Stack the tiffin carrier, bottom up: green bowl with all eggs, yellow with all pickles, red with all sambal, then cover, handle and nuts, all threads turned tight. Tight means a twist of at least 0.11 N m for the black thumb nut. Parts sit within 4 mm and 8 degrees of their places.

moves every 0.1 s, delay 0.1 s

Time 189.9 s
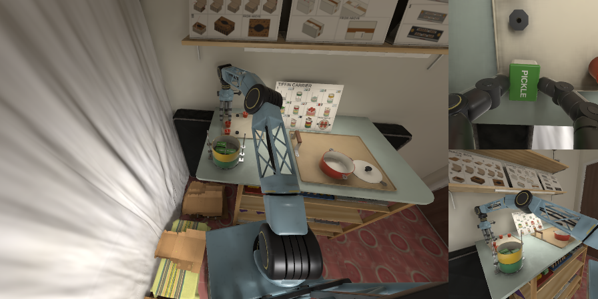C548 R508663492507600499485500401033t500471676i530620660m500528678r470618661e541580384

R480483471501519500500e500468483
R482485471501520500500
R483486471500520500500
R483485470500519501500
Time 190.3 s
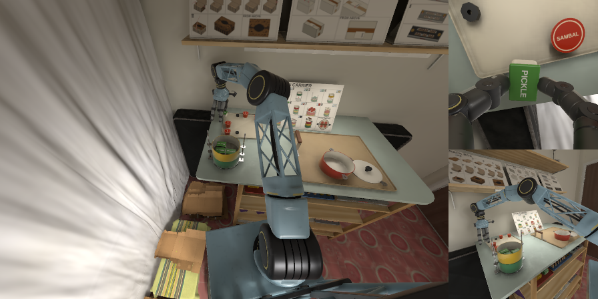C548 R500655479507600500455503411033t500471676i530620660m500528678r470618661e541562374

R483486471500519501500
R485485470501519501500
R486485471501519501500
R488485471501519501500
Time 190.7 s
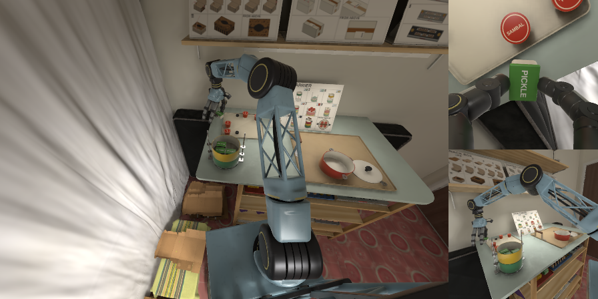C548 R494650468506600500435504424033t500471676i530620660m500528678r470618661e540554368

R489484472500519501500
R490483471500519501500
R492482471501519501500
R494482471501519501500
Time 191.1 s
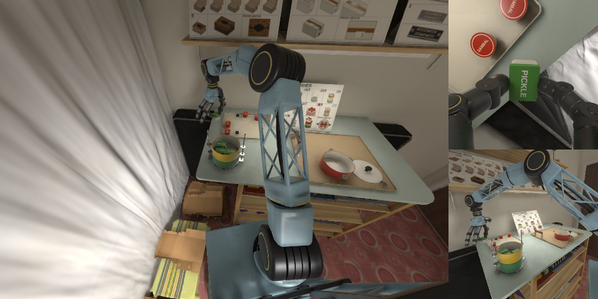C548 R489644456505600500416504445033t500471676i530620660m500528678r470618661e538543358

R496480472500519501500
R499480473500519501500
R501479473501519501500
R503478472501519501500
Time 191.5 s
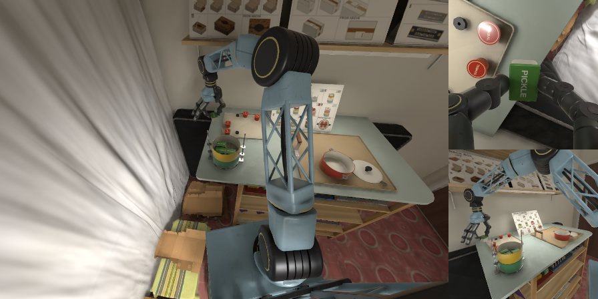C548 R487636444503600501404503471033t500471676i530620660m500528678r470618661e538533347

R504478473501519501500
R507479475501519502500
R508480475501519502500
R510480475500519502500
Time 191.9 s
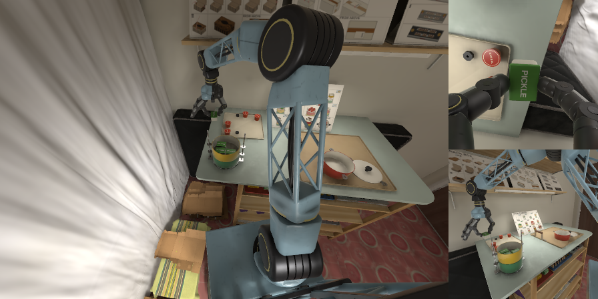C548 R489627433502600502400502499033t500471676i530620660m500528678r470618661e539523334

R511482477500519501500
R512484478501519501500
R512486478501519502500
R513487479501519502500
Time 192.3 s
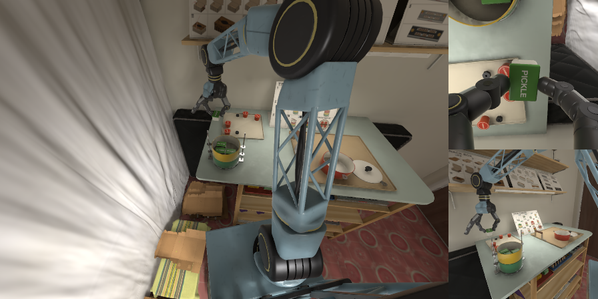C548 R494619422500600504405498530033t500471676i530620660m500528678r470618661e541515317

R513489481501520502500
R512493481501519502500
R512495481501519502500
R513498482501519502500
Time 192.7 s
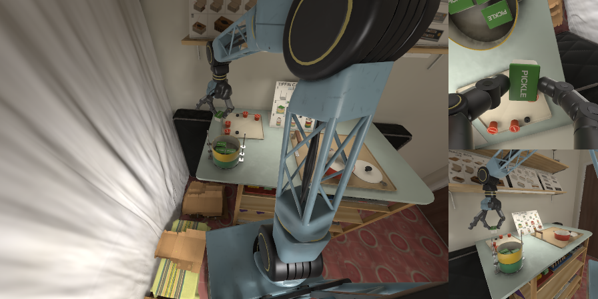C548 R498616415498600507415495552033t500471676i530620660m500528678r470618661e542512309

R512500483501519502500
R511502484501519502500
R510504485501519502500
R510507485501519502500
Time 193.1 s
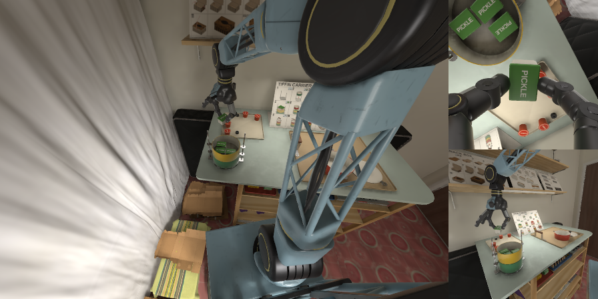C548 R503615408497600509433491574033t500471676i530620660m500528678r470618661e543509299

R509508485501519503500
R509509485502519503500
R509511486502519503500
R509513486502519503500
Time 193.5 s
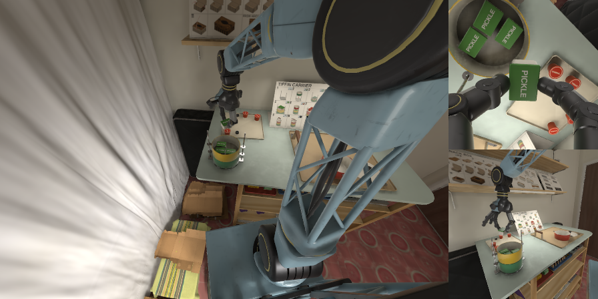C548 R507619401496599513460487590033t500471676i530620660m500528678r470618661e544507290

R509515487501519503500
R508517487501518503500
R508519488502518503500
R507524487502518503500
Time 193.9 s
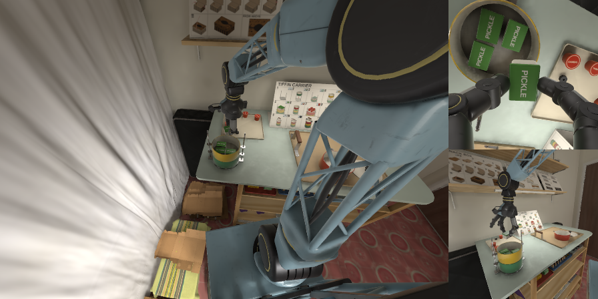C548 R511626396495599516486484598033t500471676i530620660m500528678r470618661e544506285

R507527488501517503500
R505524492501512502500
R503518496501507501500
R501509498
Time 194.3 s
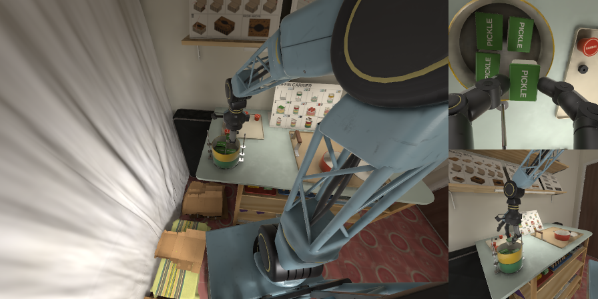C548 R513636392496598519507481598033t500471676i530620660m500528678r470618661e544506286

R500503500
hold
hold
R500504500
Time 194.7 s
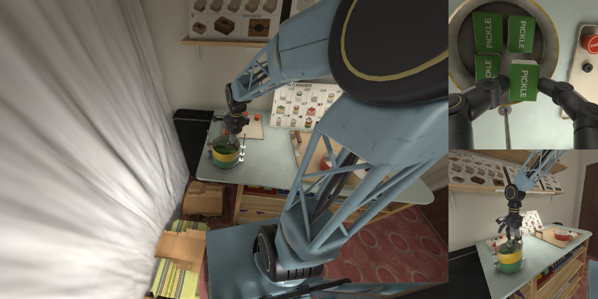C548 R513638392496598519509481598033t500471676i530620660m500528678r470618661e544506286

R501508500501500500500
R501511500501500501500
R501512500502500501500
R501510500
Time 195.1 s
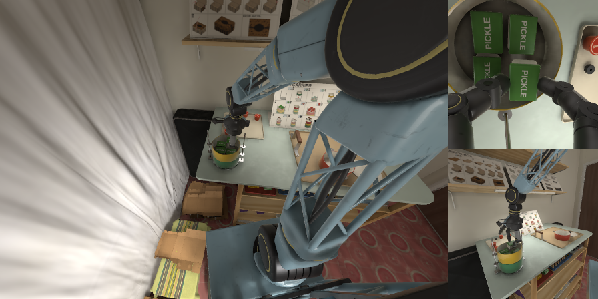C548 R514642392495598521509480598033t500471676i530620660m500528678r470618661e544507288

R500507500
R500504499
hold
R501500500
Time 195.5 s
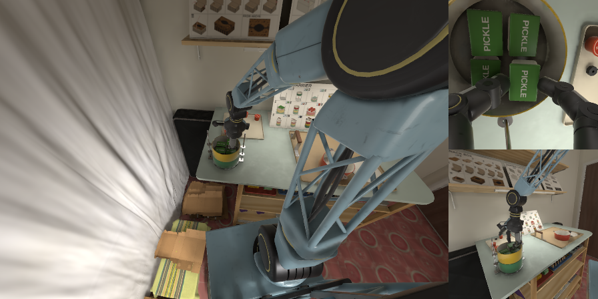C548 R514644392495598521509479597033t500472676i530620660m500528678r470618661e544507289

hold
Rt500505499m500491498
R500500500t500502499m500497499
Rt500499500m500501500
hold
Rt500499500
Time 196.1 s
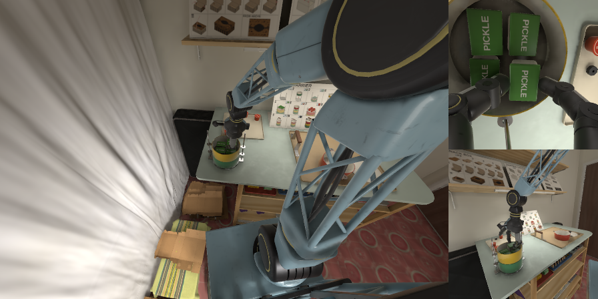C548 R514644392495598521509479597036t500471676i530620660m500530678r470618661e544507289

Rt500498500m500501500
Rt500497500m500502500
Rt500496500
hold
